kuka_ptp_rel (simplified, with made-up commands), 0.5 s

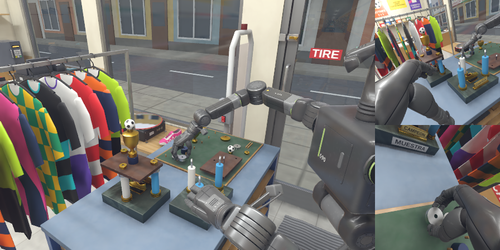R joints 99 63 -119 83 91 -33 10, 554 -404 949, -1 0 -100, 98 21 -1, 33, tips 15 22 124, 24 70 125, 7 70 125, -10 40 60, -21 40 54. L joints 52 51 -31 97 109 -67 -12, 476 173 1138, -10 -56 -82, -64 67 -38, 96, tips 15 12 123, 21 -106 124, 4 -106 125, -13 -107 122, -28 -104 102. Torso joints 354. Base. Camera 563 691 1606, -3 -91 -40, -100 3 0

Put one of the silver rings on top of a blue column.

R: PTP_REL {A1 13.83, A2 0.81, A3 1.73, A4 4.79, A5 2.37, A6 -14.34, A7 1.92}
R: GRIP(18.4)
R: SET_thumb({thumb_x 0.9, thumb_y 4.1, thumb_z -1.9})
R: SET_index({index_x -0.5, index_y -2.7, index_z -0.2})
R: SET_middle({middle_x -0.8, middle_y -2.5, middle_z -0.8})
R: SET_ring({ring_x 0.1, ring_y 0.9, ring_z -1.7})
R: SET_little({little_x -0.4, little_y 0.9, little_z -1.3})
L: PTP_REL {A1 0.34, A2 -0.04, A3 -0.02, A4 -0.08, A5 0.02, A6 -0.17, A7 0.19}
SET_torso({t1 -2.1})
